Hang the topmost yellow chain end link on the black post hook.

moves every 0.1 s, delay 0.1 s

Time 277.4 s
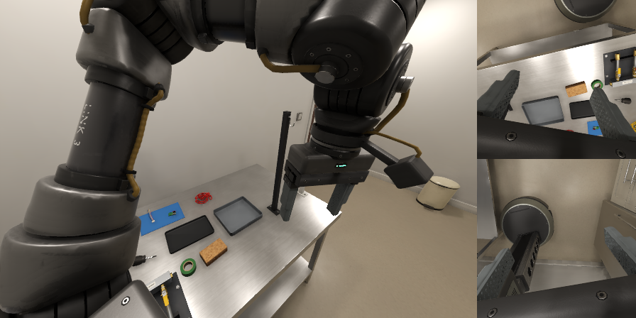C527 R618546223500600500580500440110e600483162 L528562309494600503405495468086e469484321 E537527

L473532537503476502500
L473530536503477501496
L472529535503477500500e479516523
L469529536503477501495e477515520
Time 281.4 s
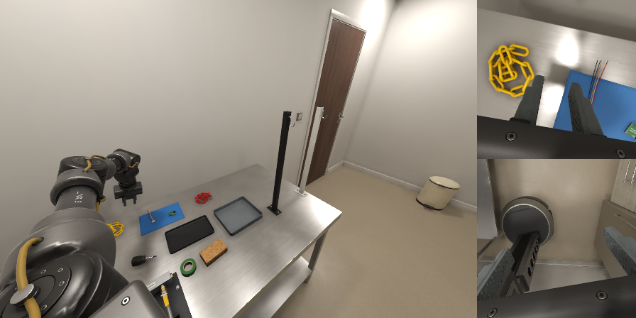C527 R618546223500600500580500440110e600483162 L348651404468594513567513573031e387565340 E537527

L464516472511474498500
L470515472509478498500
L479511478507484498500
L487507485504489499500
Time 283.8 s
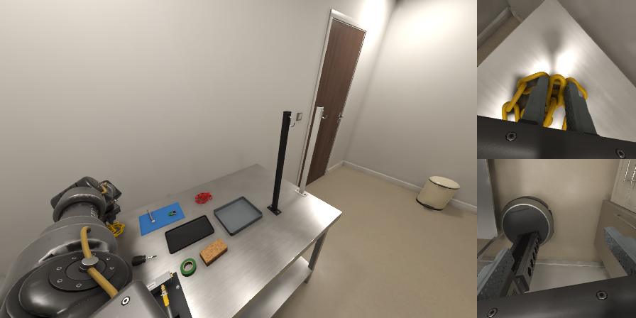C527 R618546223500600500580500440110e600483162 L328673393465593515535498594020e387579338 E537527

hold
hold
hold
L500490503502503501500
L500479506504505502500
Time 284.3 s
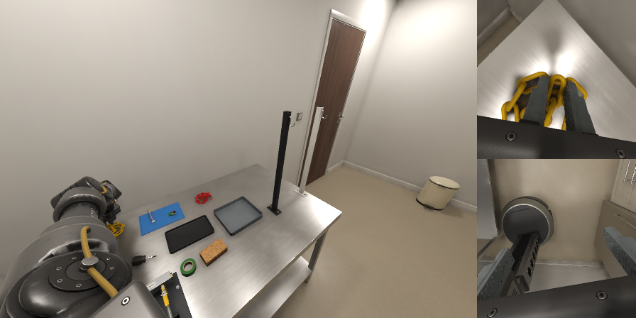C527 R618546223500600500580500440110e600483162 L328672393465592515535498594020e386577337 E537527

L499465508506507503500
L499455510507510504500
L499445512508510504500
L499440513507509505500
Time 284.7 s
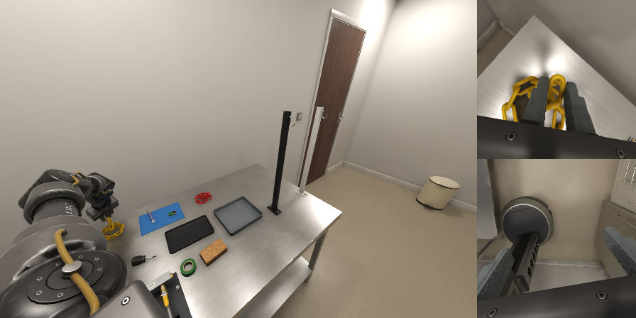C527 R618546223500600500580500440110e600483162 L328653398462588530548491587020e375564326 E537527

L498439514506508505500
L498439515506508504500
L499439515506507504500
L498439514505506504500
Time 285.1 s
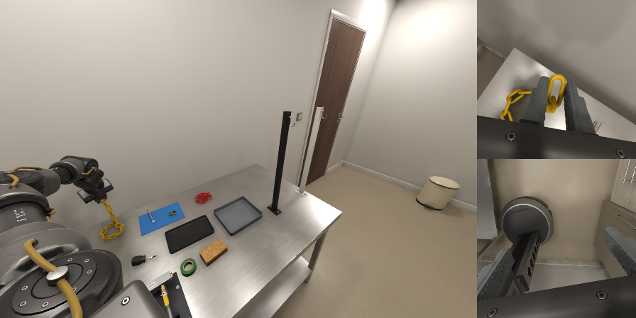C527 R618546223500600500580500440110e600483162 L327627404461582541558488580020e368558316 E537527

L499438514505506504500e498492495
L499438514505505504500e501495499
L499438515505505504500
L500440515504505504500
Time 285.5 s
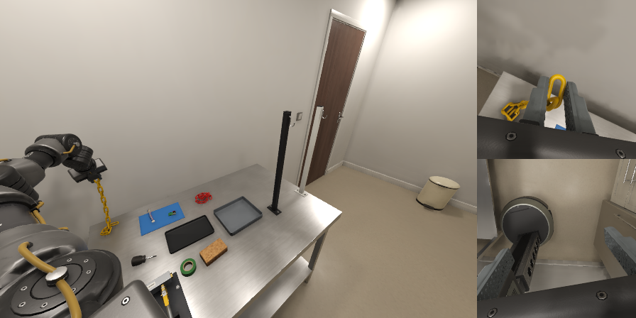C527 R618546223500600500580500440110e600483162 L326603409460577549565486575020e368556316 E537527

L502440515504504504500
L505441515504504504500
L510442515504504504500
L515443515504503503500
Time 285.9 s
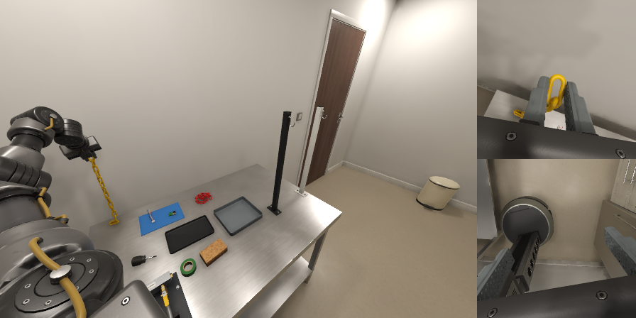C527 R618546223500600500580500440110e600483162 L328574415459571557571486568020e373553324 E537527

L522447515503503503500
L529449516502503503500e526497528
L537450516503503503500e526490526
L542453515503503503500
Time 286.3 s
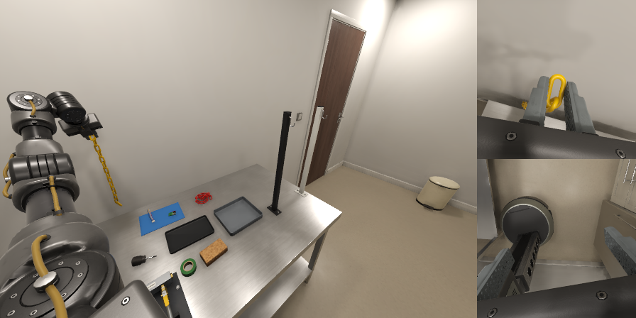C527 R618546223500600500580500440110e600483161 L339553421459567562575486564020e383553335 E537527

L546455514503503503500
L548459513503503503500
L550464512503502503500e533490523
L552465511502502503500e538495526
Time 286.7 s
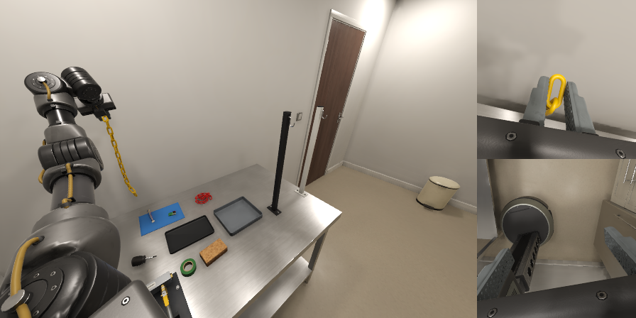C527 R618546223500600500580500440110e600483162 L358534426459562567578487561020e396547346 E537527

L554469510502502502500e541500526
L556473509502503502500e541499522
L557476507502502503500e540499519
L558476506502502503500e539497516
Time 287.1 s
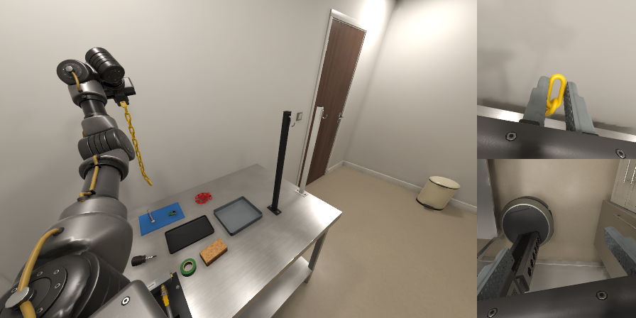C527 R618546223500600500580500440110e600483162 L382522430459559570581488557020e413546355 E537527

L559478506502502502500
L559480505502502502500
L559483504502502502500
L560485503502502502500
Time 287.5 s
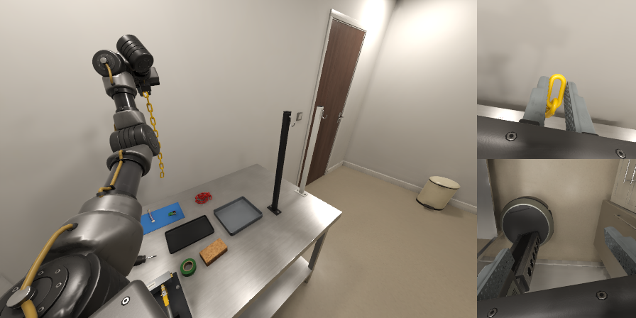C527 R618546223500600500580500440110e600483162 L407513433459555573583489555020e429543360 E537527

L561486502502502502500
L561488502502502502500e532498504
L561490501502502502500e529502503
L561492500502502502500e525503503
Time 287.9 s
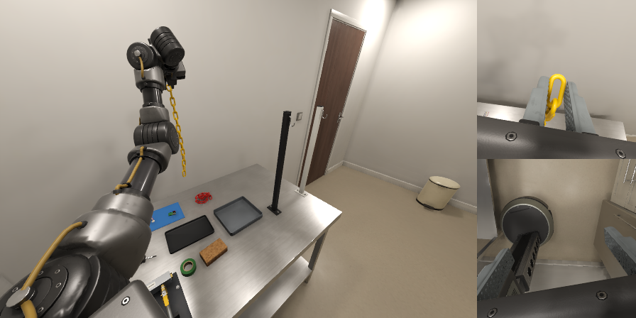C527 R618546223500600500580500440110e600483162 L430508434459552575584490553020e443542362 E537527

L562494498501502502500e526502501
L561496497502502502500e527501500
L561498496502502502500e527499499
L562499495502502502500e528497498
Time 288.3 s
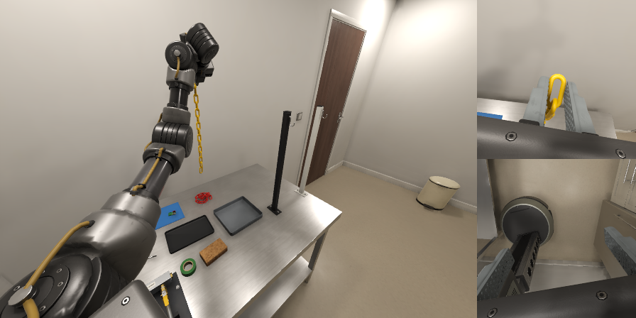C527 R618546223500600500580500440110e600483162 L456506433460549577586491550020e454543362 E537527

L561501494502502502500e529497497
L561503493502502502500e532495495
L561506491502502502500e532497494
L561507490502502502500e531497493
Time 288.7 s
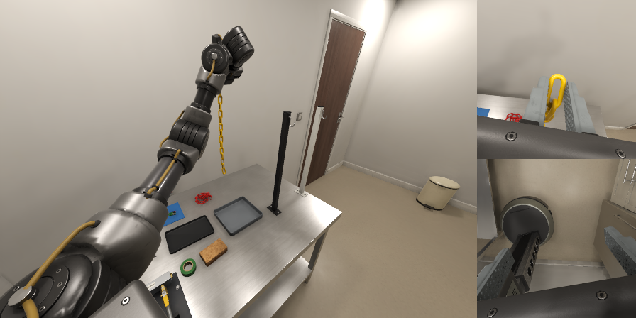C527 R618546223500600500580500440110e600483162 L486508430460545580588493548020e468541361 E537527

L559510489501502502500
L559512487501502502500
L557514486502502502500
L557516484
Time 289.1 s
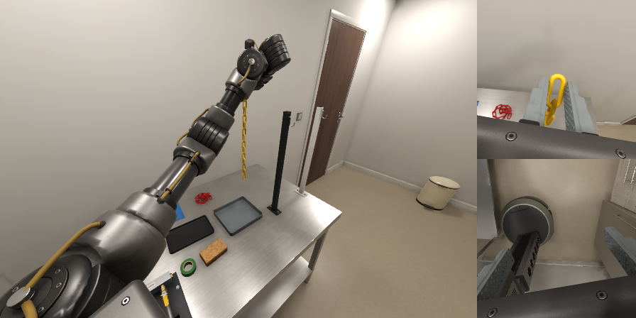C527 R618546223500600500580500440110e600483162 L508512426460543581589495546020e482540357 E537527

L555519482501502501500
L554521481502502502500
L553524479502502502500
L551525478501501502500
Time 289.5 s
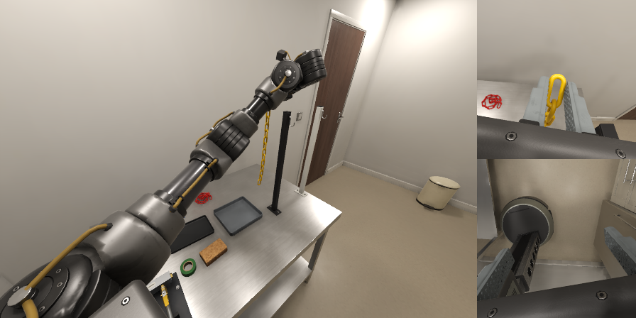C527 R618546223500600500580500440110e600483162 L532520419461539583590496544020e496542351 E537527

L548528476501501502500
L546529474502502502500
L540528476
L534525479501501501500
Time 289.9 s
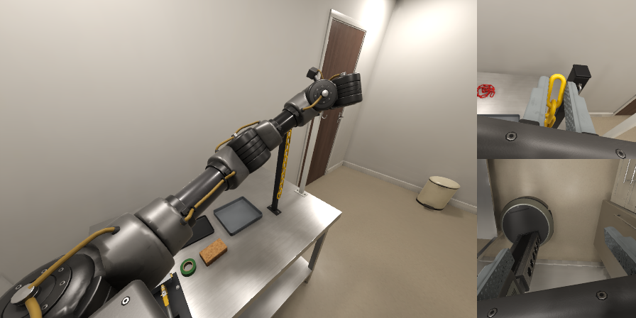C527 R618546223500600500580500440110e600483162 L554534407462536585591498542020e508546344 E537527

R499500500 L524519485
L516513490500501501500
L508506495
L502502498
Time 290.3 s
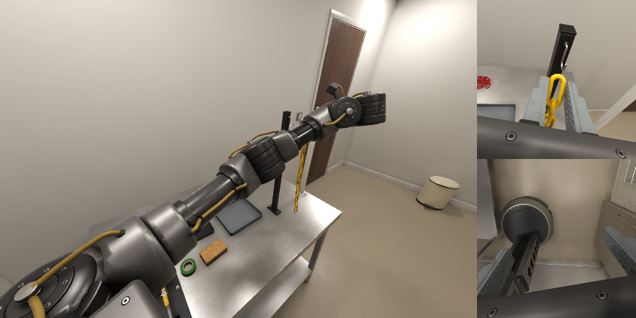C527 R618546223500600500580500440110e600483162 L562540403462535586591499541020e513548339 E537527

hold
hold
hold
hold
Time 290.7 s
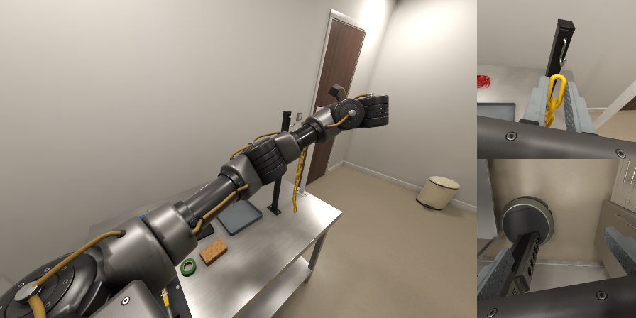C527 R618546223500600500580500440110e600483162 L562540402462535586591499541020e513548339 E537527

hold
hold
hold
hold
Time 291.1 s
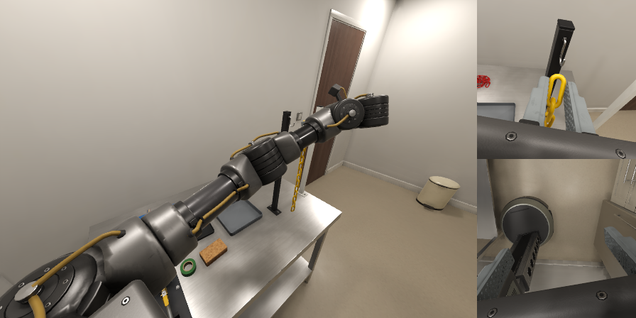C527 R618546223500600500580500440110e600483162 L562540402462535586591499541020e513548339 E537527

hold
hold
hold
hold
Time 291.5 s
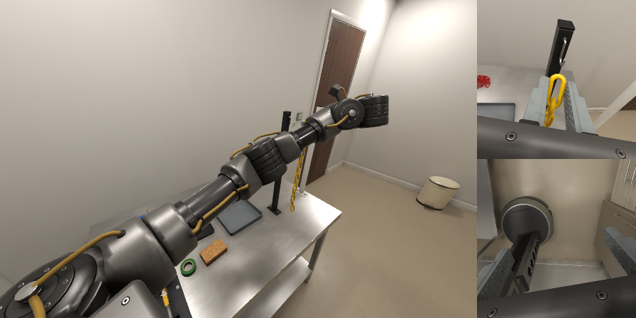C527 R618546223500600500580500440110e600483162 L562540402462535586591499541020e513548339 E537527

hold
hold
hold
hold
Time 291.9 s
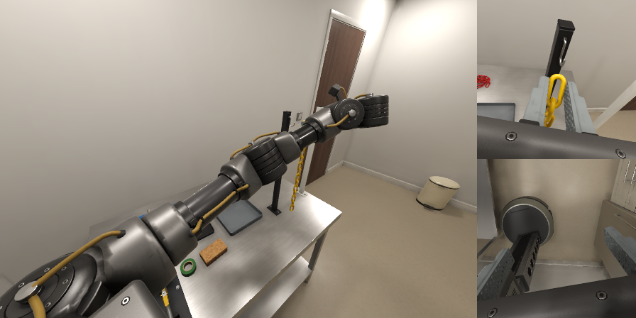C527 R618546223500600500580500440110e600483162 L562540402462535586591499541020e513548339 E537527

hold
hold
hold
hold
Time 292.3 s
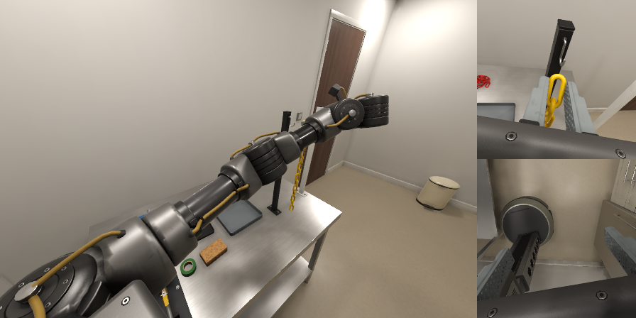C527 R618546223500600500580500440110e600483162 L562540402462535586591499541020e513548339 E537527

hold
hold
L499501508503501499500
L499503517505501499500
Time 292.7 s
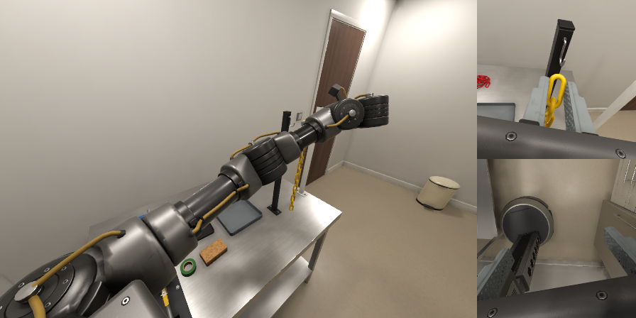C527 R618546223500600500580500440110e600483162 L562540403462535586591498541020e513549340 E537527

L498505524506502498500
L498505526506502498500
L496505523505502498500
L494502517
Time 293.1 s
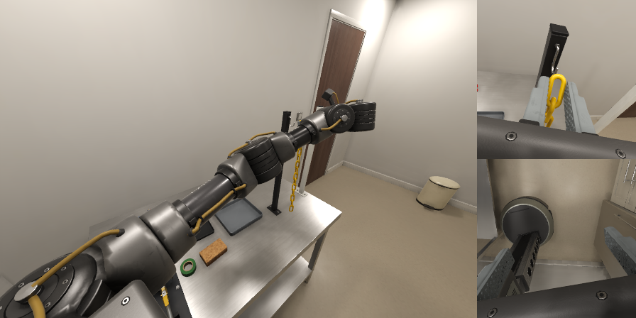C527 R618546223500600500580500440110e600483162 L561542414465528590592492538020e510549342 E537527

L494501512
L493500509
L494501508
L494503508
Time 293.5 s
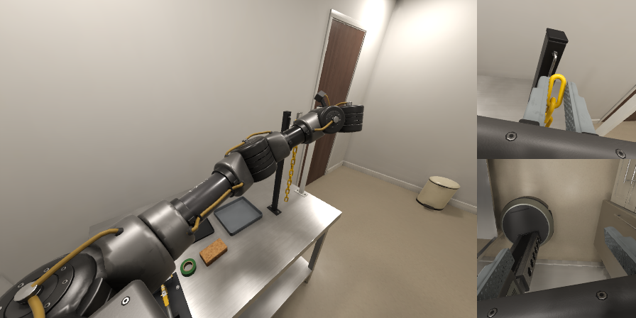C527 R618546223500600500580500440110e600483162 L559543418466527590592492538020e508549344 E537527

L496506506
L497508503
L498508501
L498508501
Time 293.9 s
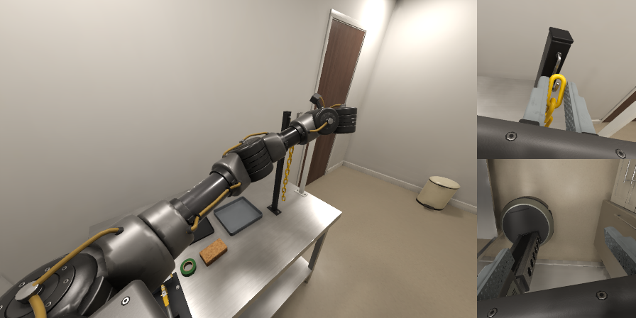C527 R618546223500600500580500440110e600483162 L557546420466527590592492537020e506551346 E537527

L499507500
L499506500
L500504500
hold
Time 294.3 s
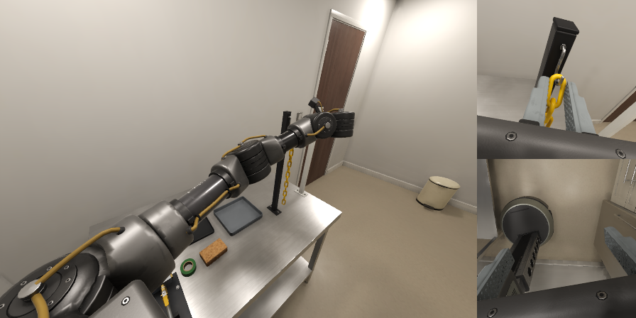C527 R618546223500600500580500440110e600483162 L557548420466527590592492538020e505553346 E537527

hold
hold
hold
hold
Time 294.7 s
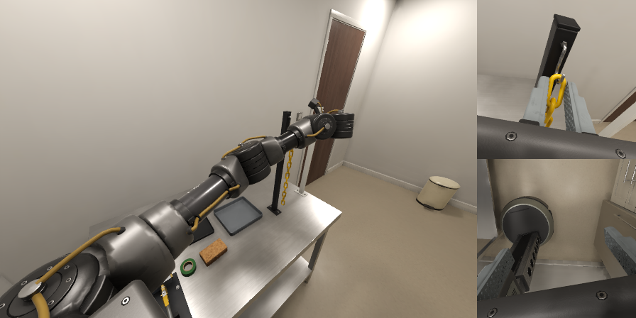C527 R618546223500600500580500440110e600483162 L557549420466527590592492538020e505553346 E537527

hold
hold
hold
hold
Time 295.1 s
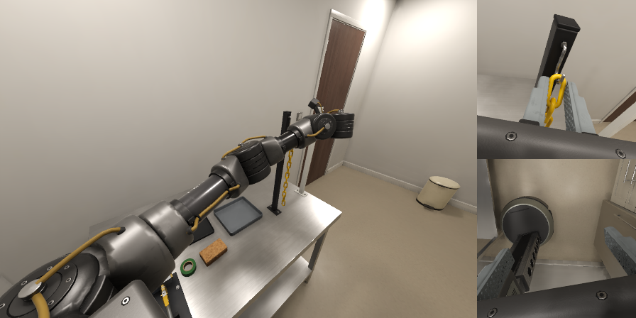C527 R618546223500600500580500440110e600483162 L557549420466527590592492538020e506553346 E537527

hold
hold
hold
hold
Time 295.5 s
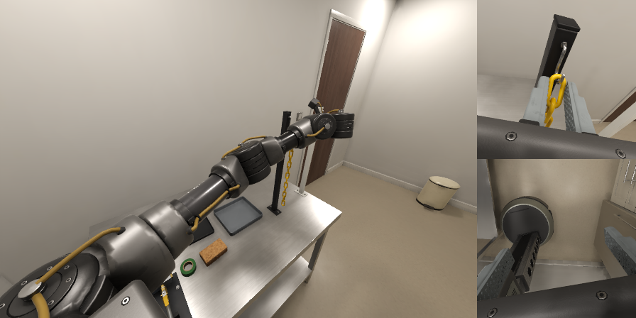C527 R618546223500600500580500440110e600483162 L557549420466527590592492538020e506553346 E537527

hold
hold
L499500500501500500530
hold
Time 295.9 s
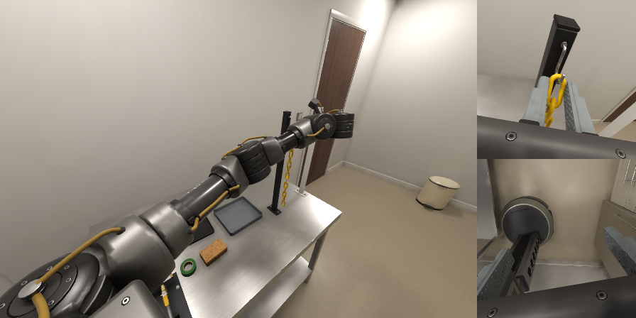C527 R618546223500600500580500440110e600483162 L557549420466527590592492537020e505553347 E537527

hold
hold
hold
hold
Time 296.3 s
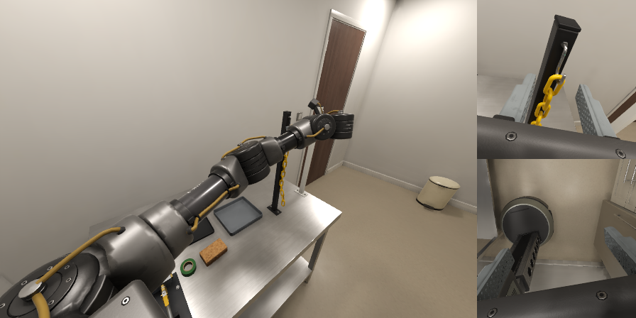C527 R618546223500600500580500440110e600483162 L557549420466527590592492537050e505553347 E537527

hold
L502498495
L505496487
L508493477
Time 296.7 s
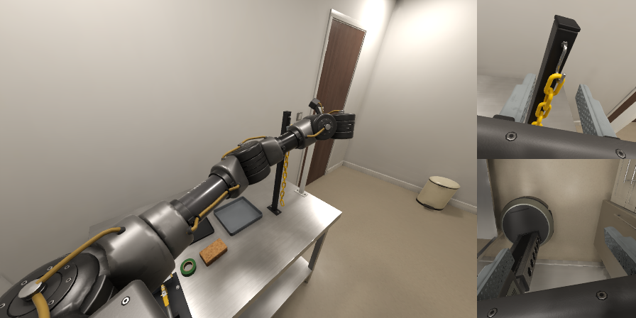C527 R618546223500600500580500440110e600483162 L558548416466527590592492537050e506553346 E537527

L511490469
L513489465
L513489464
L510492472
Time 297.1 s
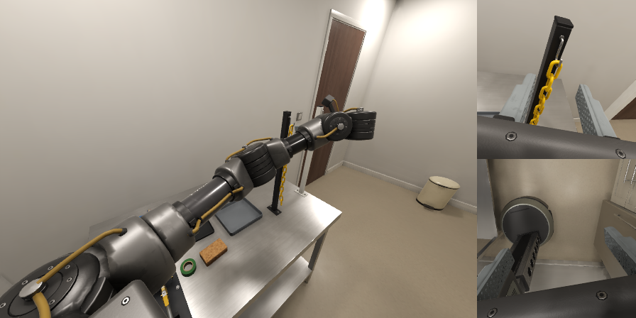C527 R618546223500600500580500440110e600483162 L563543404466527590592491537050e510553343 E537527

L506494482
L504496490e500497499
L503498495e497496501
Le498497501
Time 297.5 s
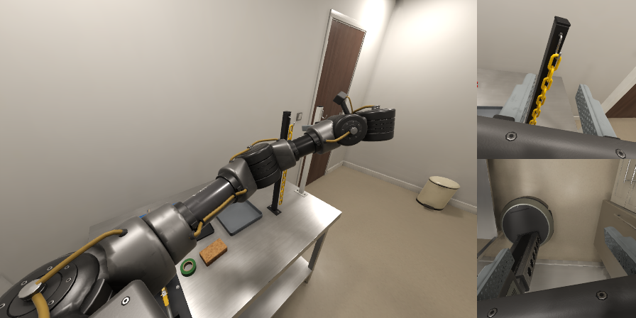C527 R618546223500600500580500440110e600483162 L566542398466527590592492537050e511552342 E537527

hold
hold
hold
L500500500
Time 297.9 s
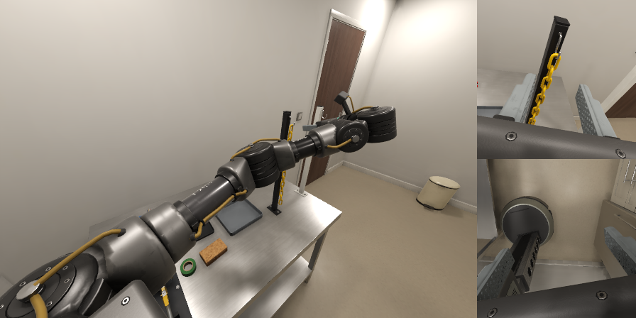C527 R618546223500600500580500440110e600483162 L566541398466527590592492537050e511552342 E537527

hold
hold
hold
hold
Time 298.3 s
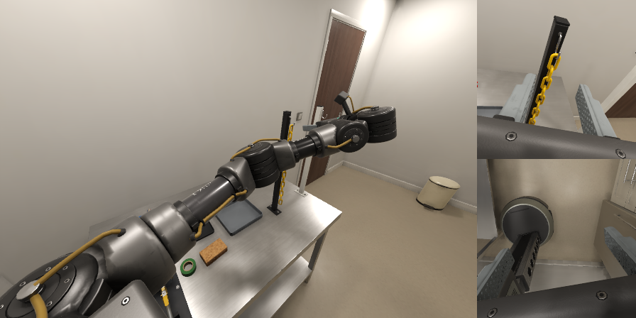C527 R618546223500600500580500440110e600483162 L566542398466527590592492537050e511552342 E537527

hold
hold
hold
hold
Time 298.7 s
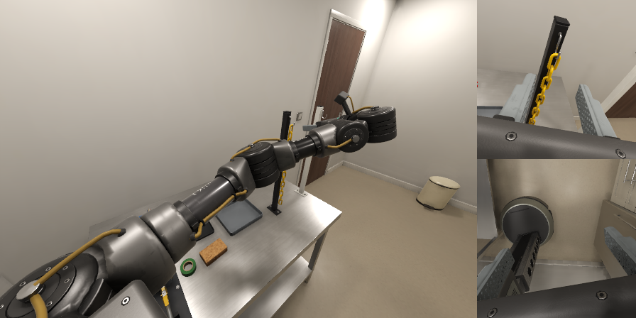C527 R618546223500600500580500440110e600483162 L566542398466527590592492537050e511552342 E537527

hold
hold
hold
hold
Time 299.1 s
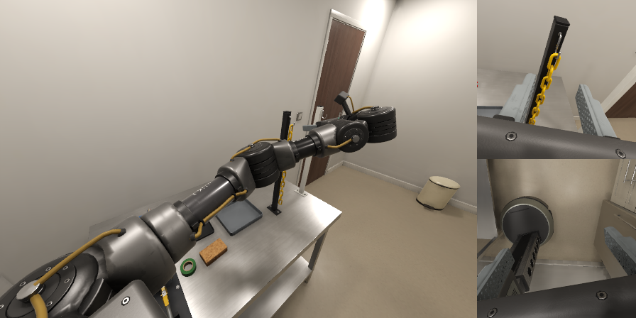C527 R618546223500600500580500440110e600483162 L566542398466527590592492537050e511552342 E537527

hold
hold
hold
hold
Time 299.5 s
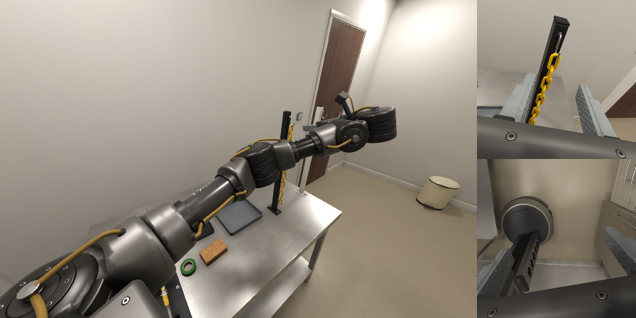C527 R618546223500600500580500440110e600483162 L566542398466527590592492537050e511552342 E537527

done
